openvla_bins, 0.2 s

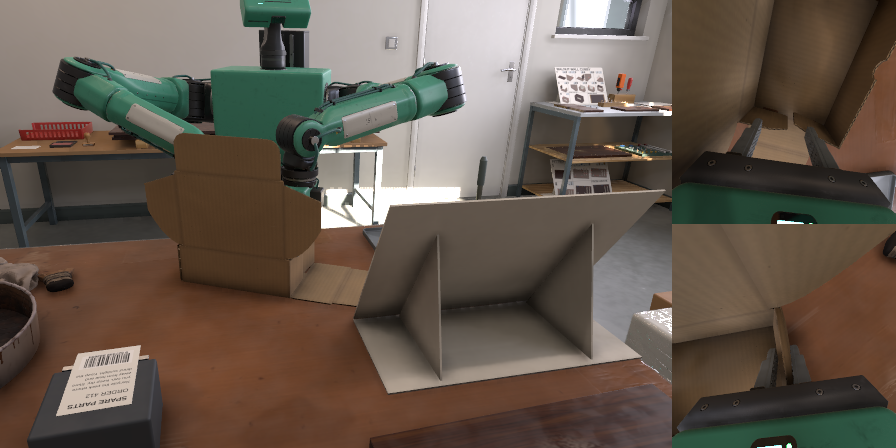R -285 63 999, -15 99 -8, -96 -12 23, 19. L -74 38 942, -5 94 33, 17 -32 93, 63. Base. Camera 1246, 2 -93 -37

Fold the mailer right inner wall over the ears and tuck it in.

125 127 128 128 128 128 33 128 128 128 128 128 128 149 128 128 128
